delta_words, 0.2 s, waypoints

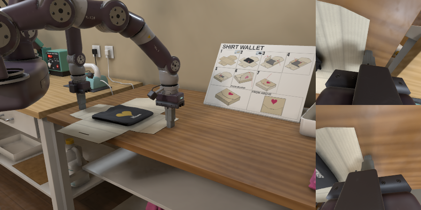R 31 385 1001, 0 100 0, 82 0 -57, 0. L -368 385 1269, 0 100 0, -83 0 56, 0. Base. Camera 397, -1 29 96, 100 4 0

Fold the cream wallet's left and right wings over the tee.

R left 6 down 3 tipaway 0 L right 4 down 3 near 4 tipaway 0 B500500500
